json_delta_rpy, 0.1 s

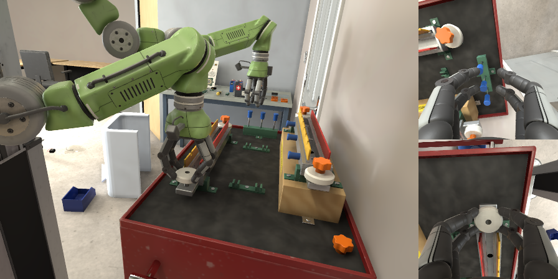R 403 -56 1028, 0 1 -100, -98 21 0, 32, tips 19 -23 145, 18 25 145, -18 25 145, -18 -25 145. L 599 419 1089, 0 -1 -100, 40 92 -1, 30, tips 19 23 146, 18 -23 146, -18 -23 146, -18 23 147. Base. Camera 465 -571 1315, -3 93 -37, 100 5 5

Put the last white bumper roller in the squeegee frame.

{"right": {"position": {"x": -0.2, "y": 0.6, "z": -1.0}, "grip": 0.14}, "left": {"position": {"x": 0.0, "y": -0.3, "z": 0.1}, "grip": 0.23}}
